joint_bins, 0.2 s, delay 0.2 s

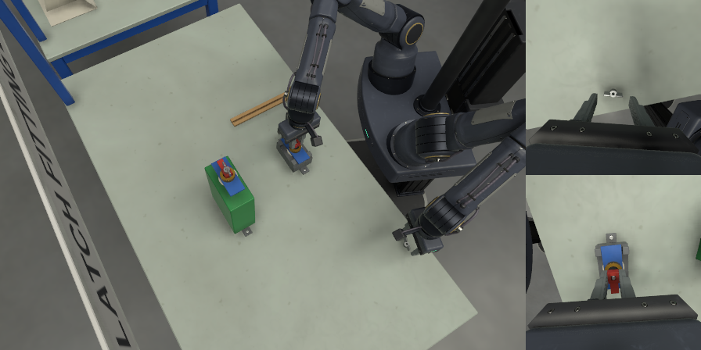R joints -23 59 38 72 -46 79 -46, 440 137 86, 0 1 -100, 91 42 1, 19. L joints -6 -18 -58 127 -36 51 -27, 160 456 43, 0 0 -100, 10 -100 0, 58. Torso joints 493. Base. Camera 611 711 1158, -5 -41 -91, -99 11 1

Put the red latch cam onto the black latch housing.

128 129 128 129 128 127 128 22 128 128 128 128 128 128 128 134 128 128 128 128
